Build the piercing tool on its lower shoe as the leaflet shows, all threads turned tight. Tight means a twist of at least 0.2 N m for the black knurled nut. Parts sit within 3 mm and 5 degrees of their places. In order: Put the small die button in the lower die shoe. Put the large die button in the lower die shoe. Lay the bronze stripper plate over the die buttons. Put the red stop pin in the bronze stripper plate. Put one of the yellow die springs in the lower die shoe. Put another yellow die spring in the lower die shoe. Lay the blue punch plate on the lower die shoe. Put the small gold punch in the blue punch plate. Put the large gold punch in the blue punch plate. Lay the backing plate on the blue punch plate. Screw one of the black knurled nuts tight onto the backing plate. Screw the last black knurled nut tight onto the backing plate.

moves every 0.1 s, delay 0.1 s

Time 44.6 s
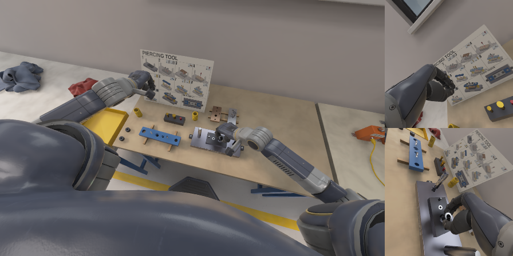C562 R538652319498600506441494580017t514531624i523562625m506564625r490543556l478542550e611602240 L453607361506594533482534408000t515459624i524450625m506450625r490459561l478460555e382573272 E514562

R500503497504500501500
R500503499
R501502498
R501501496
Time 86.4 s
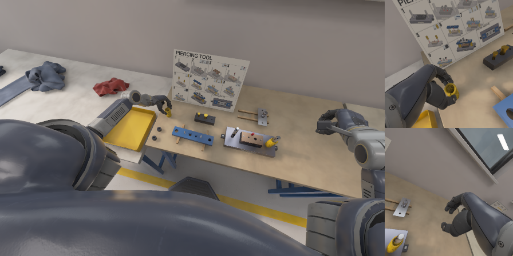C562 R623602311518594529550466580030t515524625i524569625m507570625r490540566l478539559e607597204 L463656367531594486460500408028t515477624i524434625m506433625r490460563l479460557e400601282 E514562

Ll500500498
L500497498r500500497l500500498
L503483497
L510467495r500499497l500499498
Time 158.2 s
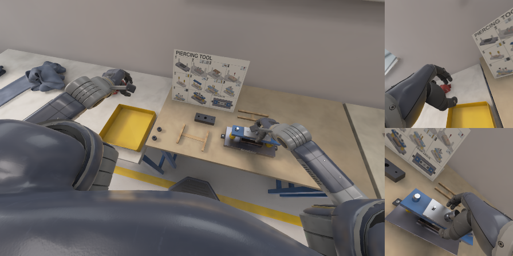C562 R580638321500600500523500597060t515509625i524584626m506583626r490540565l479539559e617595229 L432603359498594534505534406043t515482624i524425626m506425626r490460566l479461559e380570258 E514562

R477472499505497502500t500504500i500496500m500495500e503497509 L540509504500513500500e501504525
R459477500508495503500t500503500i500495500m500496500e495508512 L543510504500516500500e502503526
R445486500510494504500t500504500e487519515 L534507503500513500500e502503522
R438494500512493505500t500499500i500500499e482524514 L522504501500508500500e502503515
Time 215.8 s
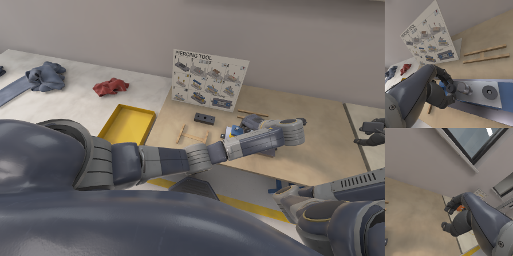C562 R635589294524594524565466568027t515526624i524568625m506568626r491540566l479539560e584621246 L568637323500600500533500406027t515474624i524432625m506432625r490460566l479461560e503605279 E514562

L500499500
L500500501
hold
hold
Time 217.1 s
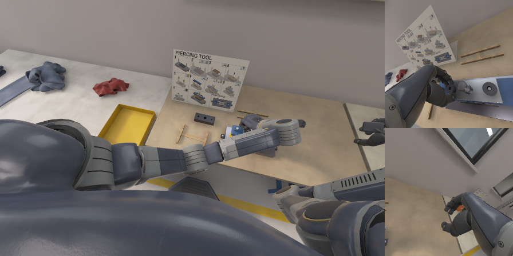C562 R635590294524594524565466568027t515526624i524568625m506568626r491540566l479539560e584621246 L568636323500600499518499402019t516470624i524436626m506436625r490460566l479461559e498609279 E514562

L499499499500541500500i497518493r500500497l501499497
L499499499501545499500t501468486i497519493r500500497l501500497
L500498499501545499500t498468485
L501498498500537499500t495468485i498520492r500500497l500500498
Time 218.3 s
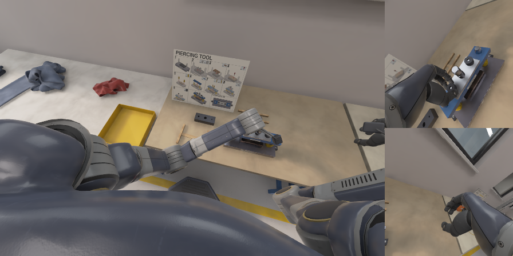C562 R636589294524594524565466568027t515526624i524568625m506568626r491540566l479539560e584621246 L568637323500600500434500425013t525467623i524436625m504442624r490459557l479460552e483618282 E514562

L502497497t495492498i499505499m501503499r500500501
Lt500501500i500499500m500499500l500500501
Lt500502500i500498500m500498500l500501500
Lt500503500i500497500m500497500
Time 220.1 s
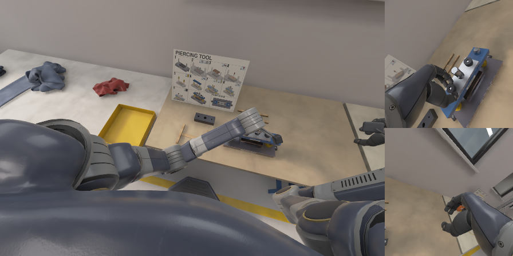C562 R635590294524594524565466568027t515526624i524568625m506568626r491540566l479539560e584621246 L568636323500600500433500426026t521473624i524431626m504434625r491459560l478460554e483618282 E514562

L489466498501492494500t495506501i500495500m502493501r500500502l500500502
L479464497502487491500r500500502
L471466497503483489500m501499500l500500502
L468470496504482488500r500500502
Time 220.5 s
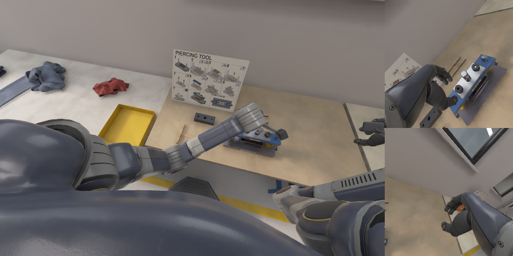C562 R635590294524594524565466568027t515526624i524568625m506568626r491540566l479539560e584621246 L562622322510599503445508417040t516481625i524425626m506426626r491459562l478461556e480619280 E514562

L468474495504482488500l501500502
L469476495505483490500r499500502
L472479496505486492500r499500502l500500502
L478483497503490495500r500500502l500500501
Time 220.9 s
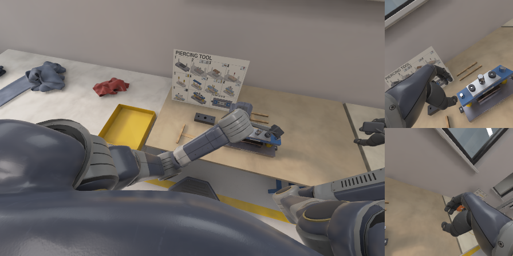C562 R636589295524594524565466568027t515526624i524568625m506568626r491540566l479539560e584621246 L550610321525596514471521407040t516481625i524425626m506426625r490460565l479461559e475623276 E514562

L485489498502494497500
L491493499
L495497499501499500500
L497498499500499500500
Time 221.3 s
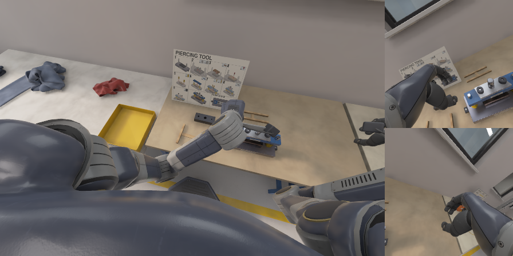C562 R636590295524594524565466568027t515526624i524568625m506568626r491540566l479539560e584621246 L545606321528594519479525405040t516481625i524425626m506426625r490460566l479461559e474623275 E514562

hold
hold
hold
hold
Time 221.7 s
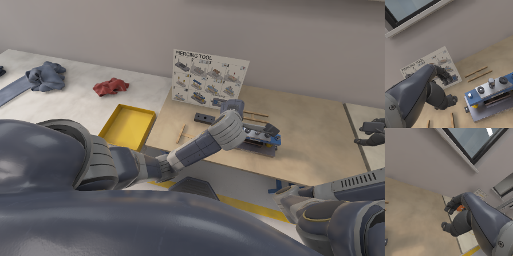C562 R636590295524594524565466568027t515526624i524568625m506568626r491540566l479539560e584621246 L544606321528594519480525405040t516481625i524425626m506426625r490460566l479461559e474623275 E514562

hold
hold
hold
hold
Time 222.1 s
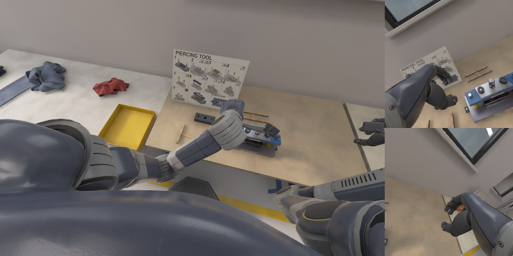C562 R636590295524594524565466568027t515526624i524568625m506568626r491540566l479539560e584621246 L544606321528594519480525405040t516481625i524425626m506426625r490460566l479461559e474623275 E514562

hold
hold
hold
hold
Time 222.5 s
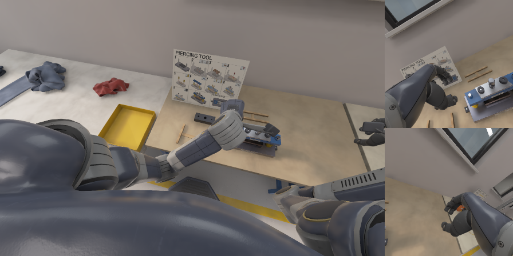C562 R636590295524594524565466568027t515526624i524568625m506568626r491540566l479539560e584621246 L545606321528594519480525405040t516481625i524425626m506426625r490460566l479461559e474623275 E514562

done
